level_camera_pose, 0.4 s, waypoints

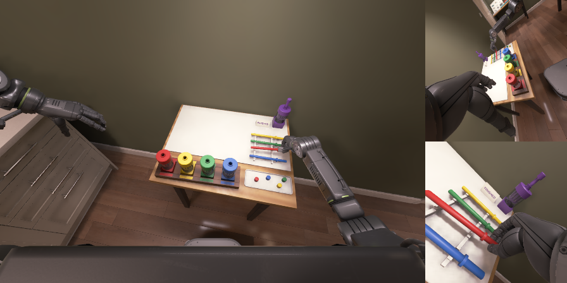R 341 664 416, 1 100 0, 14 0 99, 7, tips 13 29 104, 18 48 106, 4 49 105, -8 33 56, -18 33 50. L -390 390 312, -1 100 0, -97 0 -26, 81, tips 13 10 103, 18 -89 104, 3 -90 105, -11 -90 102, -24 -88 86. Base. Head 0 55. Camera 1558, 0 82 57, 100 0 0
R585666354501600500514500599007t500500500i500500500m500500500r500500500l500500500 L403598328499600500403500474081t500500500i500500500m500500500r500500500l500500500 B500500500 E500500

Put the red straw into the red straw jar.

R581632353507600503471500596000t501514495i499492497m501495498 L403597328
